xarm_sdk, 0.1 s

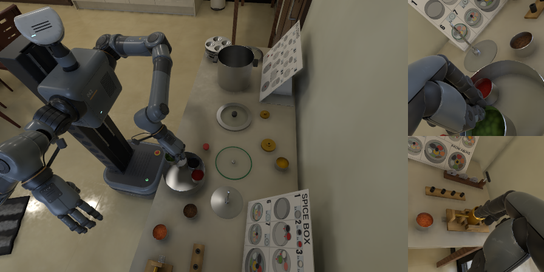R 354 -488 308, 0 0 -100, 83 -55 0, 96, tips 17 -13 122, 29 106 123, 6 107 125, -18 107 121. L 519 -209 128, 2 -1 -100, -94 33 -2, 0, tips 16 -43 122, 24 -53 125, 6 -52 123, -14 -43 56. Base. Camera 753 -559 898, -15 52 -84, 98 21 -5
right.set_servo_cartesian([353.6, -487.7, 307.7, -179.8, -0.2, 56.5])
right.set_gripper_position(850)
right.move_thumb(16.9, -12.7, 121.9)
right.move_index(29.1, 106.0, 123.5)
right.move_middle(5.6, 107.0, 124.6)
right.move_ring(-18.0, 106.8, 121.1)
left.set_servo_cartesian([518.5, -209.3, 128.4, -179.1, 0.0, -109.1])
left.set_gripper_position(0)
left.move_thumb(16.2, -42.6, 122.0)
left.move_index(24.0, -52.9, 124.6)
left.move_middle(5.6, -52.1, 123.2)
left.move_ring(-13.6, -43.1, 56.2)
base.move(0.0, 0.0, 0.0)

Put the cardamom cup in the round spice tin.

right.set_servo_cartesian([353.6, -487.2, 307.8, -179.8, -0.2, 56.6])
right.move_thumb(16.8, -12.7, 121.9)
left.set_servo_cartesian([514.5, -232.9, 120.1, -179.1, 0.0, -109.9])
left.move_thumb(22.6, -76.2, 102.4)
left.move_index(22.1, -31.7, 113.7)
left.move_middle(5.6, -35.3, 112.6)
left.move_ring(-13.5, -43.2, 56.2)
